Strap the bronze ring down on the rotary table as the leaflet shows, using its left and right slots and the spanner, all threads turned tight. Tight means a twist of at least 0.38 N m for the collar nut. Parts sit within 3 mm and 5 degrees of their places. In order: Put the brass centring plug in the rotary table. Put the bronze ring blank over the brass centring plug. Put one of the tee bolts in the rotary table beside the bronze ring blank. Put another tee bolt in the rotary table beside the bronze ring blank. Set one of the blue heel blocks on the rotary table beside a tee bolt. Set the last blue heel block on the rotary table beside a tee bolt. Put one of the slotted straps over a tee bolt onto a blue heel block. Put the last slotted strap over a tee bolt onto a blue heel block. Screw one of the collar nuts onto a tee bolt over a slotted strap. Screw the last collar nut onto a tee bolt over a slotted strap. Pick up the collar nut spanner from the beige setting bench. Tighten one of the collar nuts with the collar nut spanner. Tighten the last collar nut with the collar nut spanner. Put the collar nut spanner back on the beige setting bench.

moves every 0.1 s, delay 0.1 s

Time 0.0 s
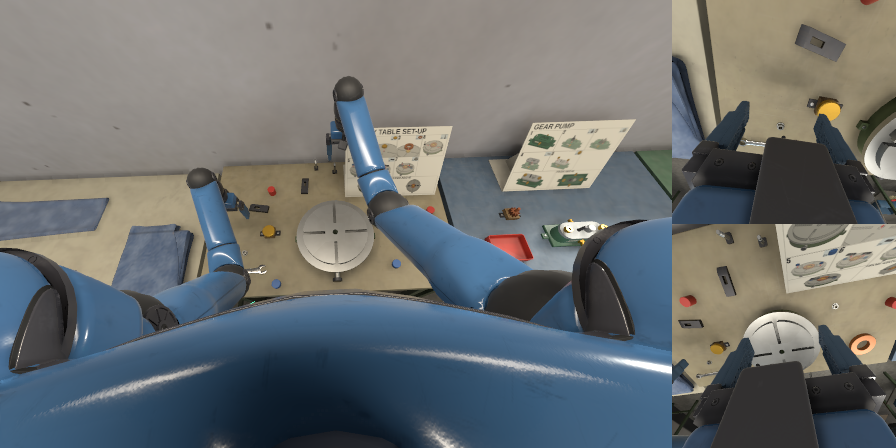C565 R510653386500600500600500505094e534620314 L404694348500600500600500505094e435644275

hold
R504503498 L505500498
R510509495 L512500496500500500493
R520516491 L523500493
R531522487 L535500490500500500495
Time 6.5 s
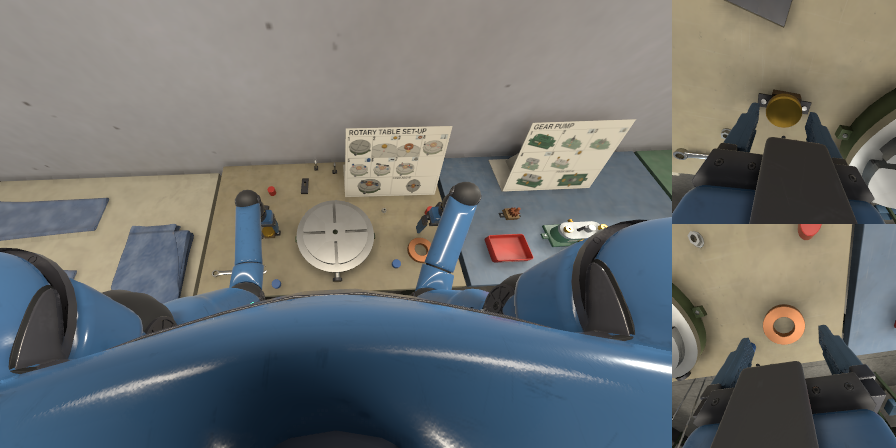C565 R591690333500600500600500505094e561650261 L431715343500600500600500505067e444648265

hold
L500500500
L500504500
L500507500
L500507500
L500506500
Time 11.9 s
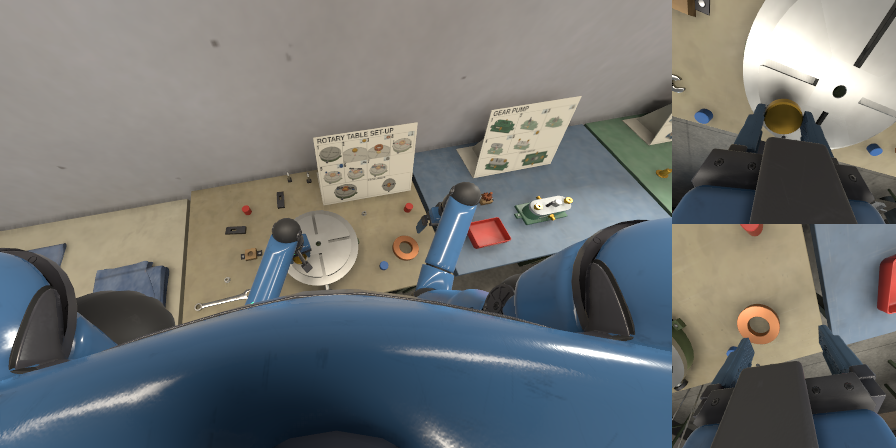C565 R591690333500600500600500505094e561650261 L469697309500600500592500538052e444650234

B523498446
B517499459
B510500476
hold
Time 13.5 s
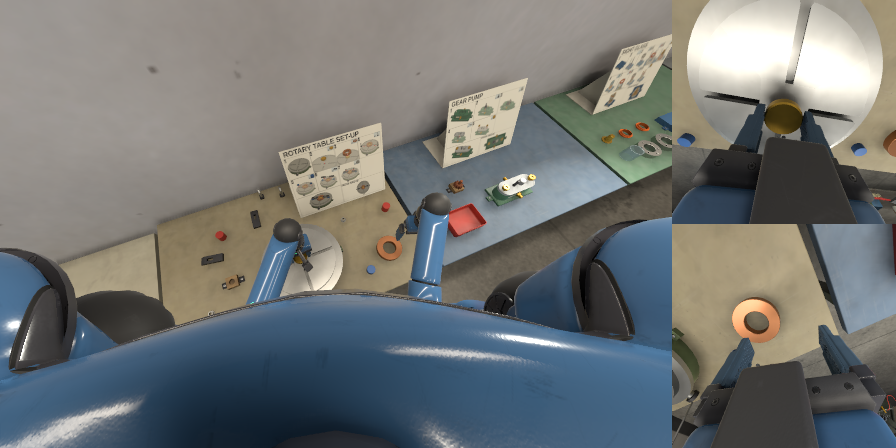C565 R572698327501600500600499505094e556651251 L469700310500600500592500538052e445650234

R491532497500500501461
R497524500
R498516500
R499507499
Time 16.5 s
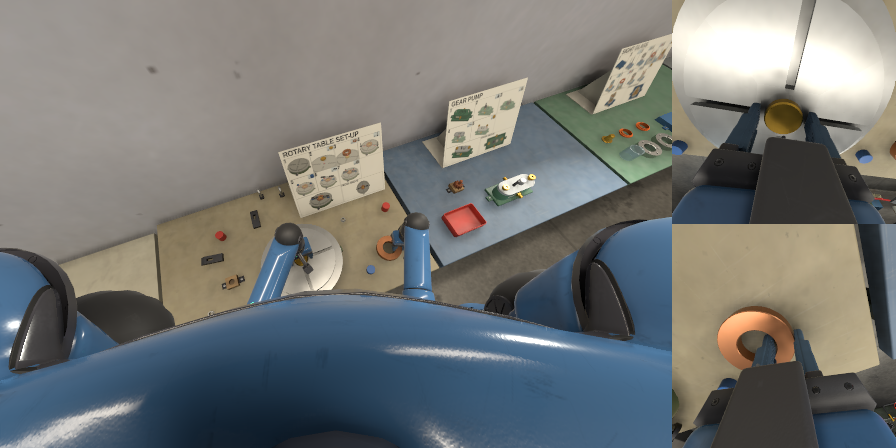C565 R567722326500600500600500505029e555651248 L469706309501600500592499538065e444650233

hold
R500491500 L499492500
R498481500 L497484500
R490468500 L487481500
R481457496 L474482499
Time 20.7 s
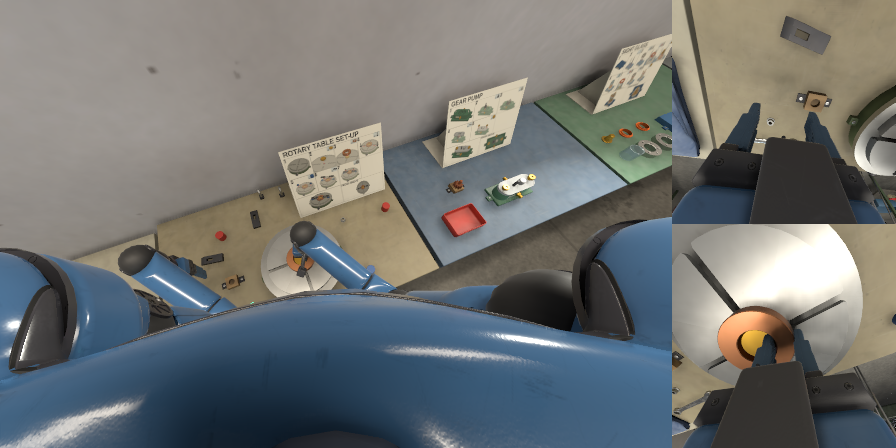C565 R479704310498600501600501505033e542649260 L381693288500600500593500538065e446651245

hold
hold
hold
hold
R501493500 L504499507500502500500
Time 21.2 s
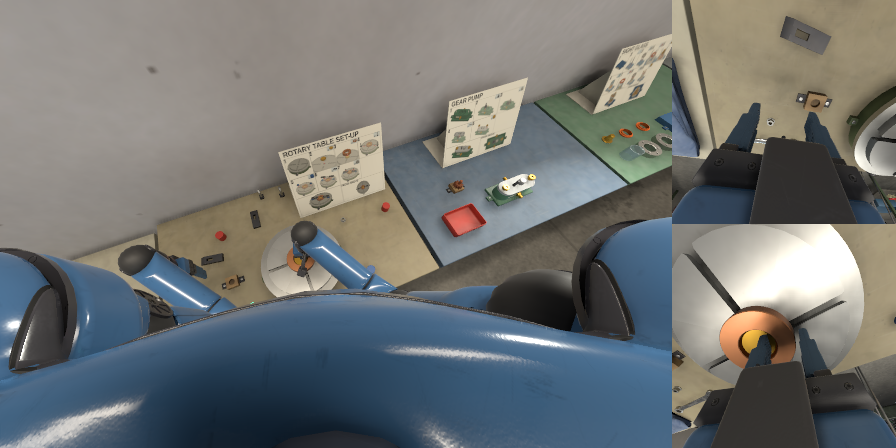C565 R479704310497600500600503505042e542649260 L381693288500600500593500538065e446651245

R503485501 L509500517501505499496
R512482509 L516500529502509498500
R524484516 L522499539503512498493
R537488525 L527499548504515498500
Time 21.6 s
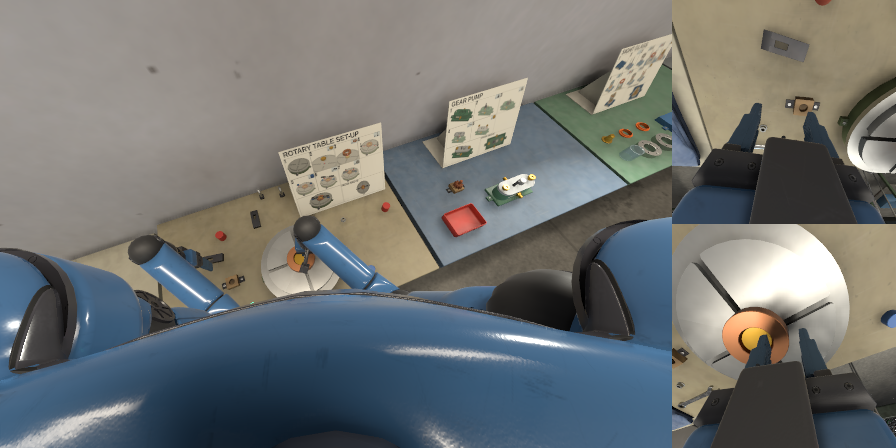C565 R483698312497600501600502505042e543649260 L386693298502600502596497528058e446651246

R547491532500500499500 L531500554504517497496
R552493534 L532500557505517497500
R553495535 L532500557505517498497
R553497536500500499500 L532500556505518498500
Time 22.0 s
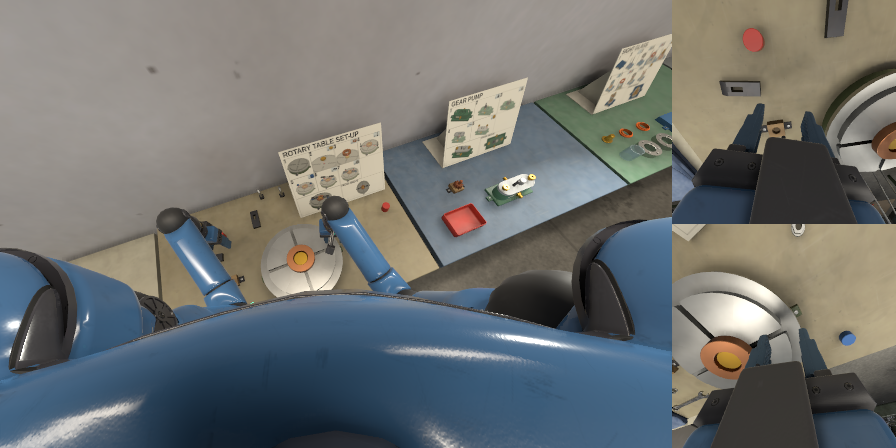C565 R503694326498600500600502505042e547650260 L399693321507600506600493503051e441650252

R553497537 L532500557506518498496
R552498536500500498500 L532501557507517498500
R551499535 L532501557507517498497
R547499532 L531501557506517499500
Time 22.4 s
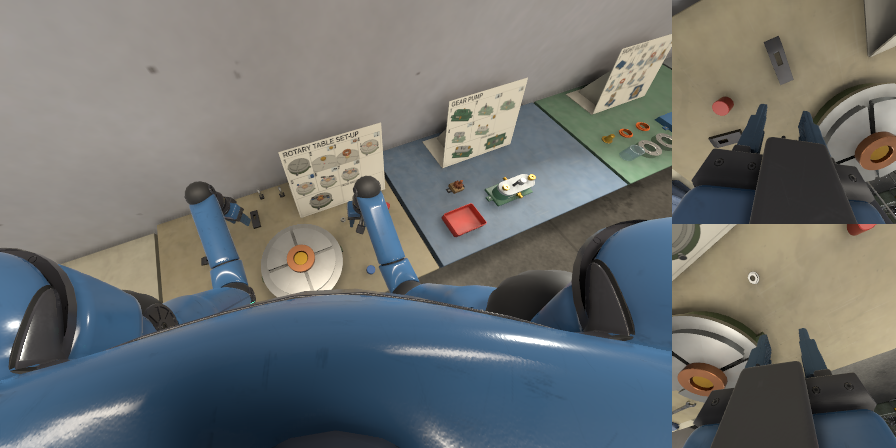C565 R526693342499600500600501505042e550649266 L414694346511599512597492476044e439648264

R542499528 L532501557507518499497
R534500523 L531502556507517499500
R526500518 L530503554507516499497
R517499512 L527504549507515500500
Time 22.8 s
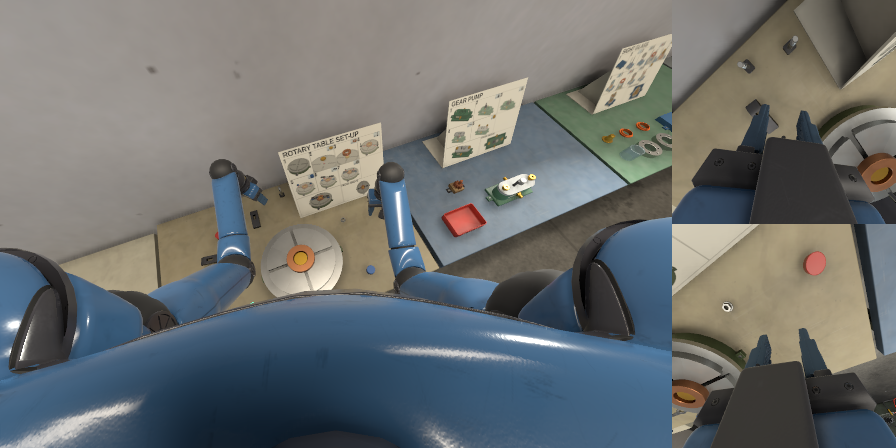C565 R543693353499600500600501505042e552647274 L427695371517597517587494451038e437642281

R511499507 L523505543506513500500
R506499504 L518505534505510500500
L514506526505508500500
L509507517503506500500
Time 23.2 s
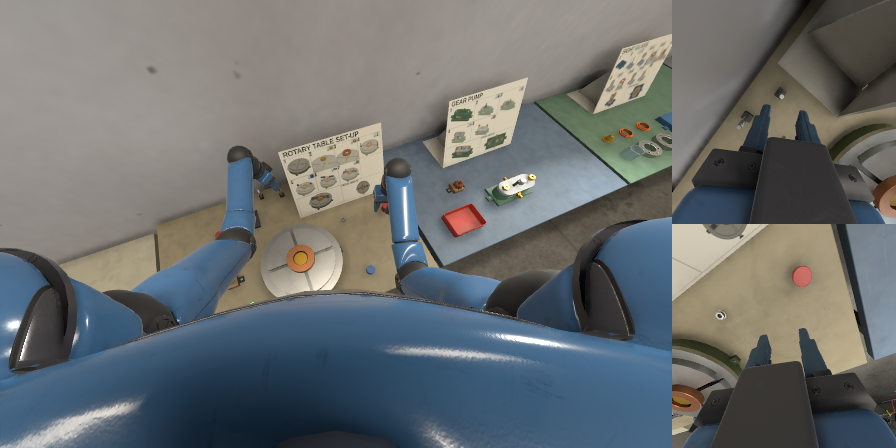C565 R548693356499600500600501505042e553646277 L437698388520596521577498436038e439634296

L504507509502503500497
L501504503
L500501500501501500500
hold
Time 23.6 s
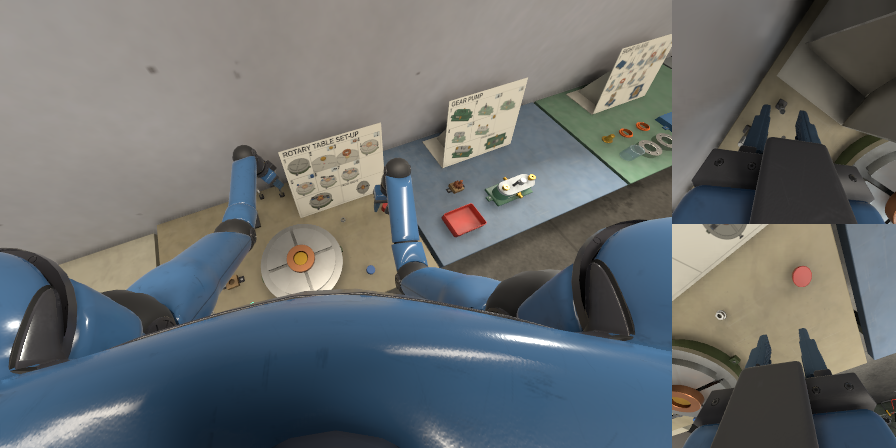C565 R548693356499600500600501505042e553646277 L439700392521595522574499433038e439630301

hold
hold
hold
L500508500
L500518500500500500492
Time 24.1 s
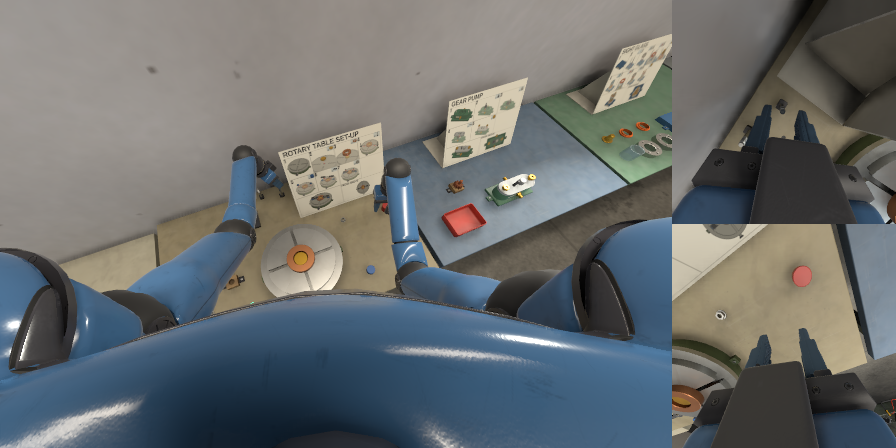C565 R547693356499600500600501505042e553646277 L439700392521595523573500432035e439630301

L500523500
L500523501500500500489
L500519500
L500512500
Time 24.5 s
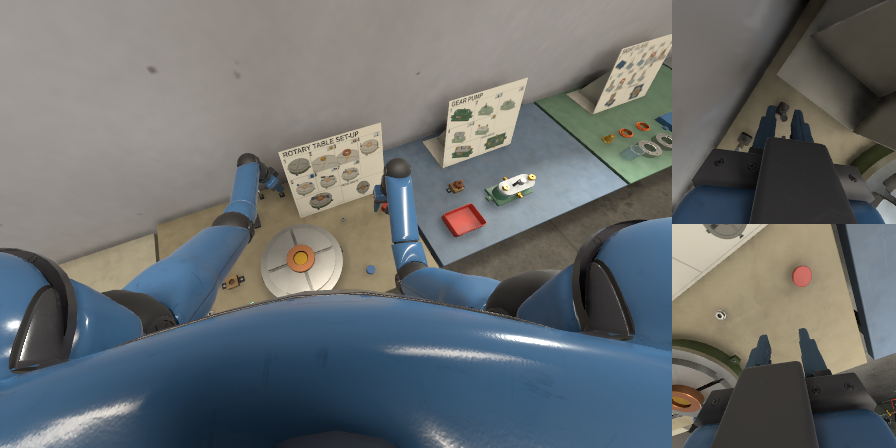C565 R548693356499600500600501505042e553646277 L439711392521595522573499432024e438627304

L500506499
hold
L500500499
hold
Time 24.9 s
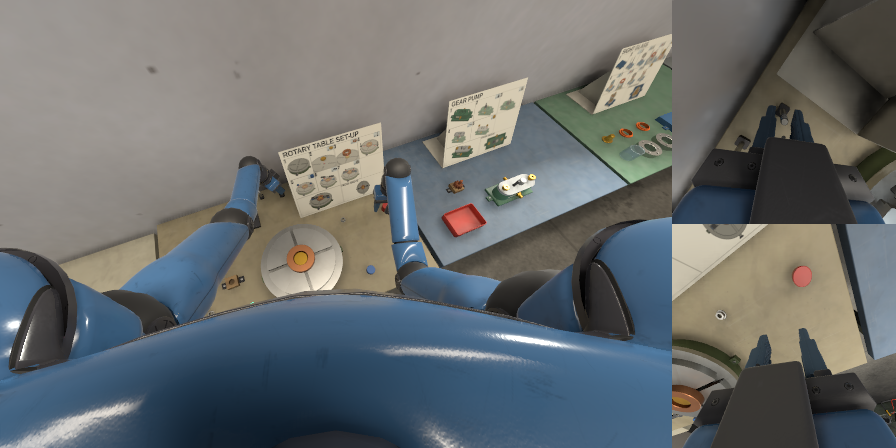C565 R547693356499600500600501505042e553646277 L439713392521595522573500432024e438626306

L500500500500500501476
hold
L500500500500500500500
hold
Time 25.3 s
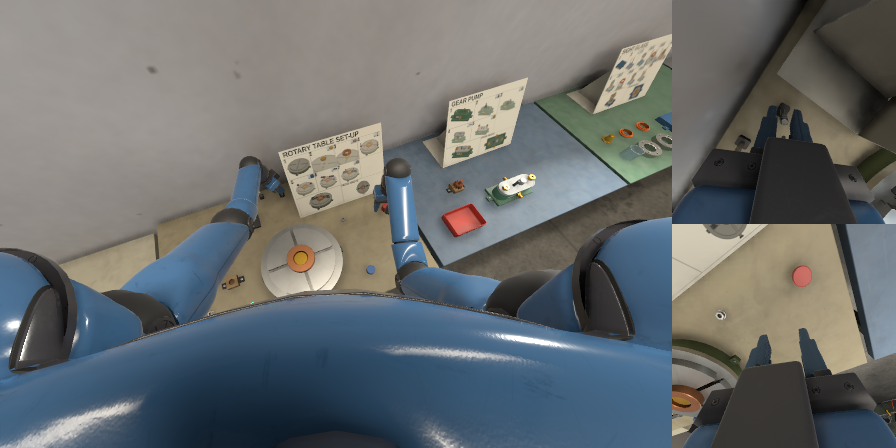C565 R548693356499600500600501505042e553646277 L439713392521595522573500432014e438626306

hold
hold
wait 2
L501490499
L501480496
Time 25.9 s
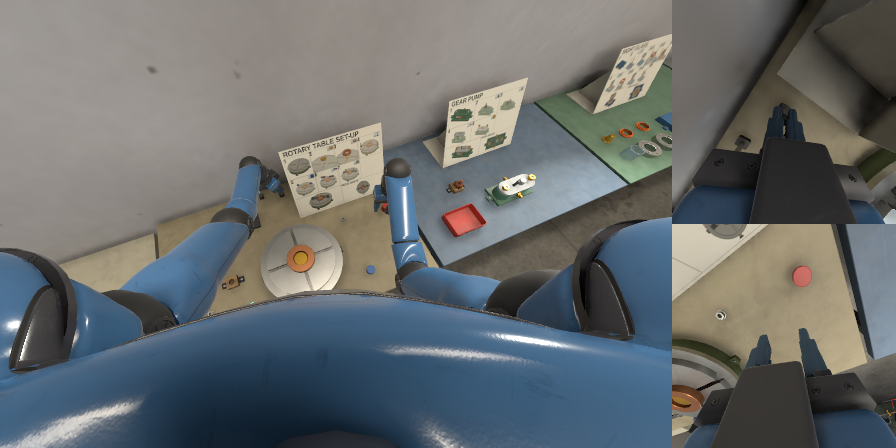C565 R548693356499600500600501505042e553646277 L439713392521595522573500432008e438625306

L503474488
L506471480
L511472469
L518476458
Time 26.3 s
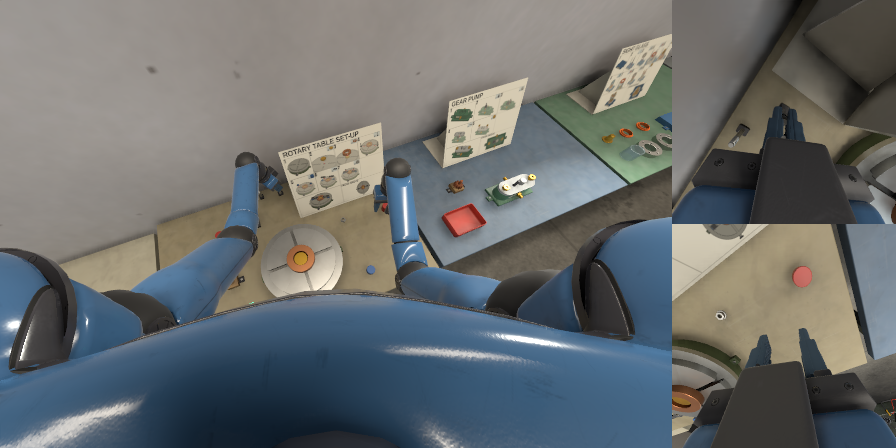C565 R548693356499600500600501505042e554646277 L441703387520595523573500432008e440634295

L524481450
L530485446
L536489445
L540493447
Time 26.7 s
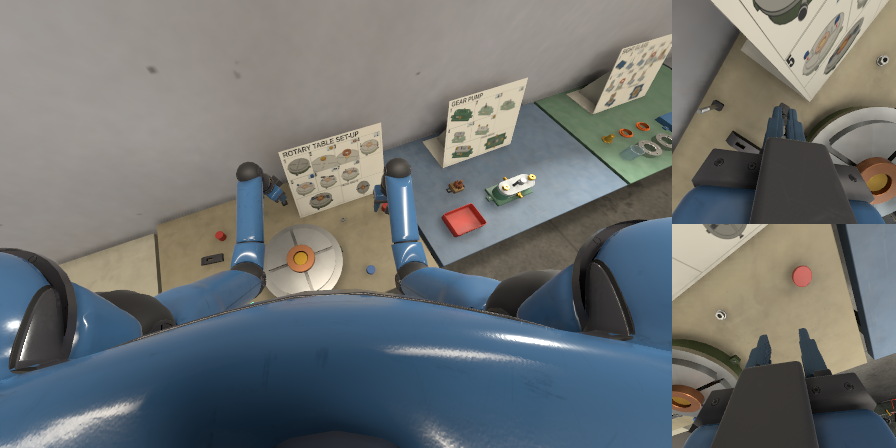C565 R548693356499600500600501505042e554646277 L450693366520595523574501432008e445646274

L543496450
L546498453
L549499455
L551501459
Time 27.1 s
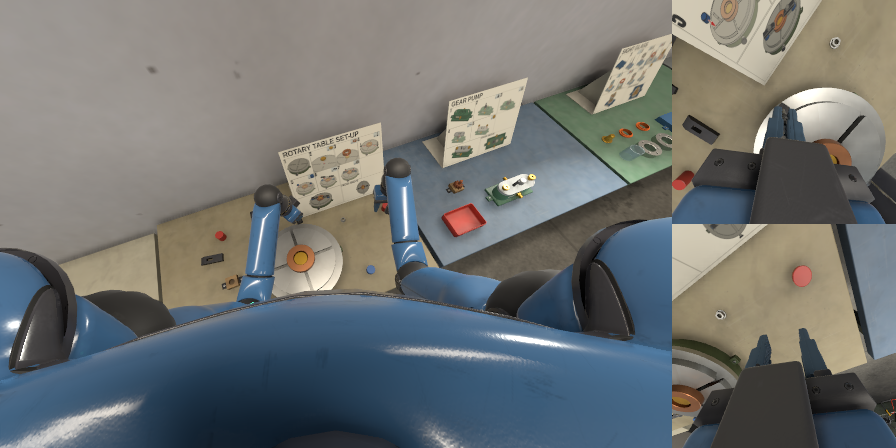C565 R547693356499600500600501505042e553646277 L469691344520595523574501432008e449650253

L552503464
L549505471
L543507477
L536509484
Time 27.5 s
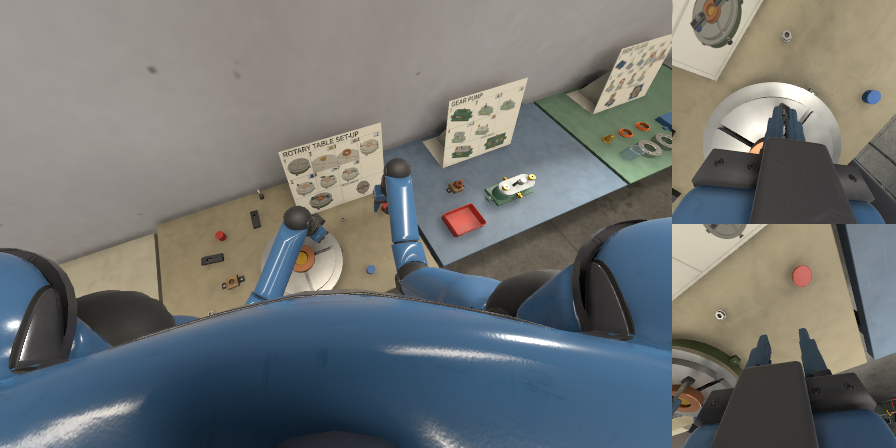C565 R547693356499600500600501505042e553646277 L491692329520595523574501432008e447651243

L527511489
L516511494
L507508497
L503505499
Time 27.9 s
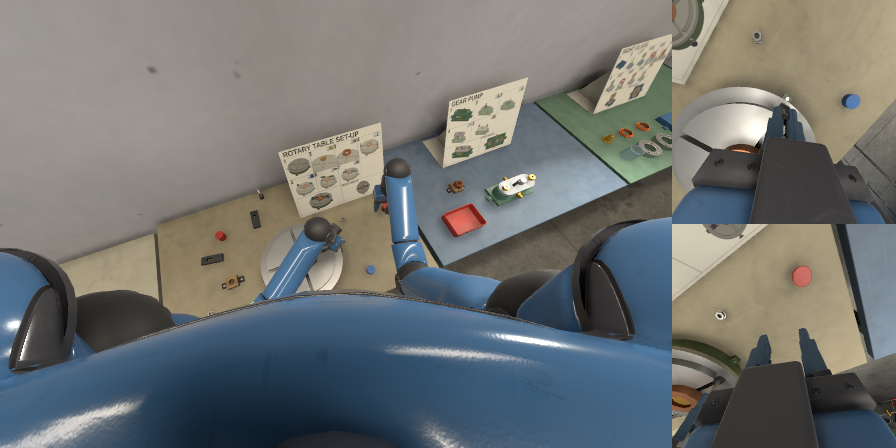C565 R547693356499600500600501505042e553646277 L502696323520595523573500432008e447651243

hold
hold
L499502500500501500500
L499505500500502500500
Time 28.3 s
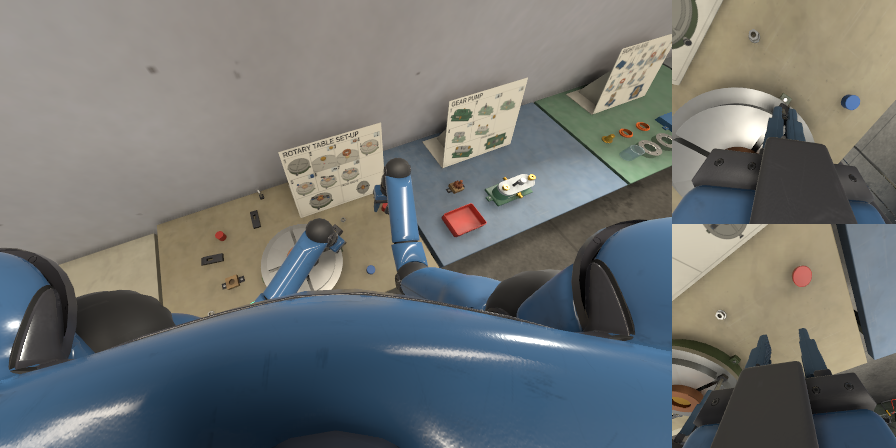C565 R548693356499600500600501505042e553646277 L503698323521595522573500432008e447651243

L499505499500503500500
L499504499
L500502500500501500500
L500500500
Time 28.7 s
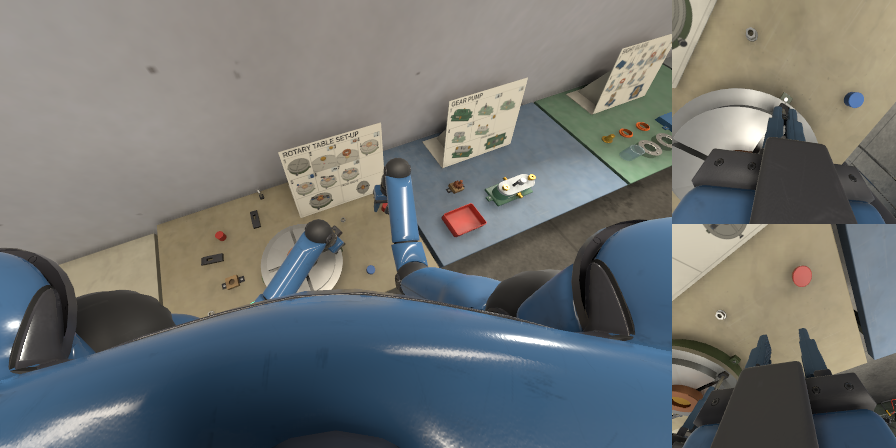C565 R548693356499600500600501505042e553646277 L503700323522595522571500430008e447651243

L497500498
L493500497
L491499496
L489500495
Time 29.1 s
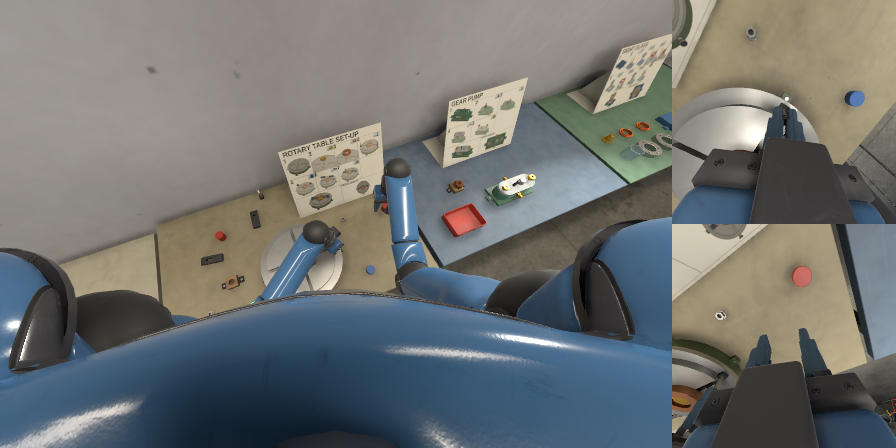C565 R547693356499600500600501505042e553646277 L501700322523595522570499429008e446651242

L487500495
L486501495
R498500500500500499500 L482501494
R498500500 L477500494
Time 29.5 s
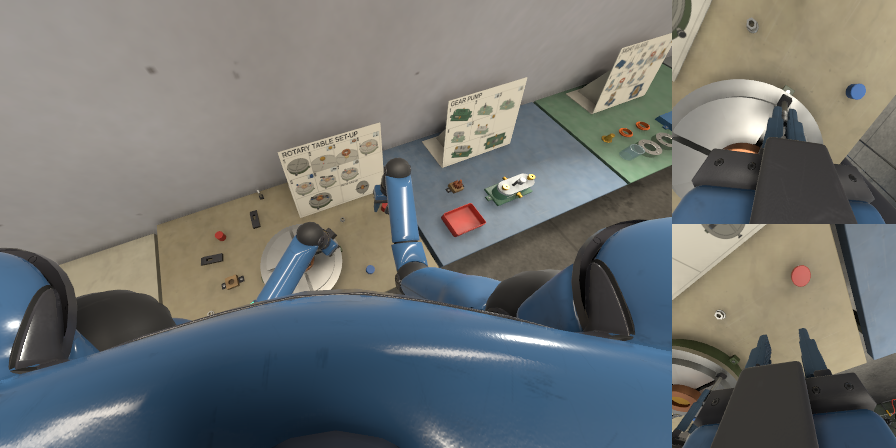C565 R547693356499600500600501505042e553646278 L498700320524595521570498429009e444650239

L474499495
L472499495
L477501492
L483502492
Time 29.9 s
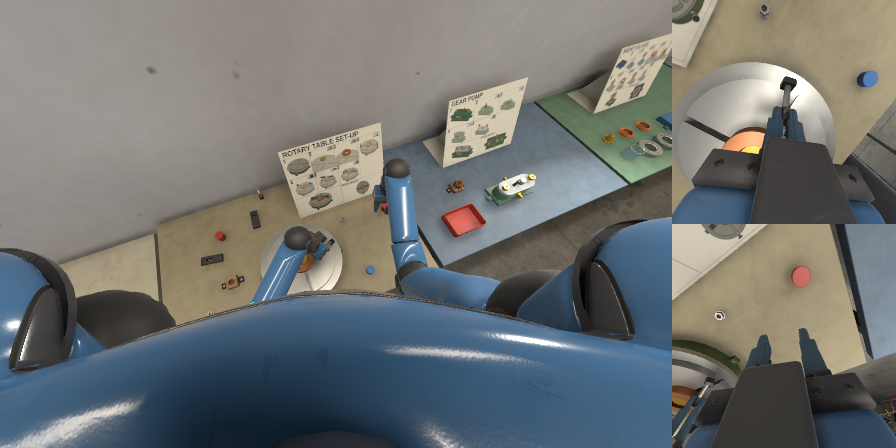C565 R547693356500600500600500505042e553646277 L489699317524595522570499429009e442650232

L491503495
L497503498
hold
hold
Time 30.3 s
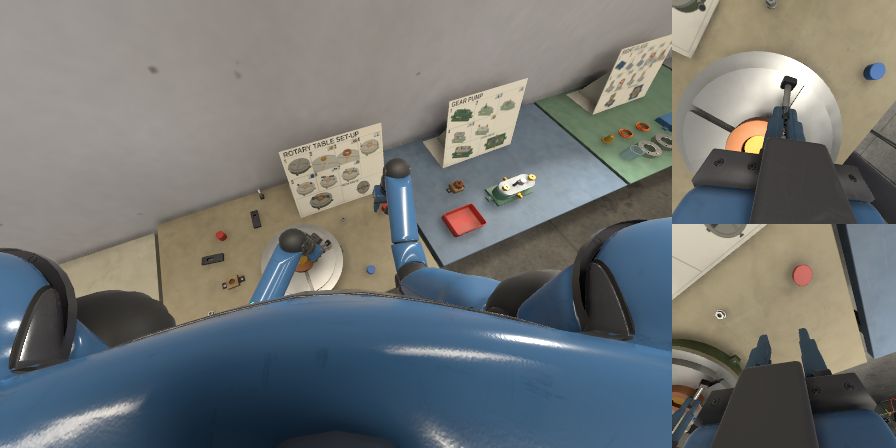C565 R547693356500600500600500505042e553646278 L486699317523595523571500429008e442649230

L499495499
L500487499498498500500
L504481502497485495500
L508481504494471489500
